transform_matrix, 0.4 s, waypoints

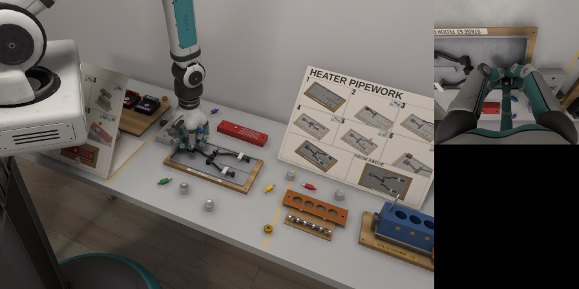R 433 146 44, 3 3 -100, 13 99 3, 18, tips 0 -13 145, 12 -5 144, 11 15 146, -11 15 145, -19 -6 145. Base. Camera 208 -659 733, 28 72 -64, 95 -32 6
matrix: -0.991 0.130 0.034 0.433 0.131 0.991 0.027 0.146 -0.031 0.031 -0.999 0.044; gripper: 0.018; thumb: 0.000 -0.013 0.145; index: 0.012 -0.005 0.144; middle: 0.011 0.015 0.146; ring: -0.011 0.015 0.145; little: -0.019 -0.006 0.145
base: 0.000 0.000 0.000

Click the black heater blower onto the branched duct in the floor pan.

matrix: -0.991 0.130 0.028 0.432 0.130 0.991 0.024 0.145 -0.025 0.027 -0.999 0.033; gripper: 0.020; thumb: 0.000 0.013 0.125; index: -0.022 0.007 0.113; middle: -0.013 -0.017 0.113; ring: 0.012 -0.017 0.113; little: 0.020 0.006 0.114
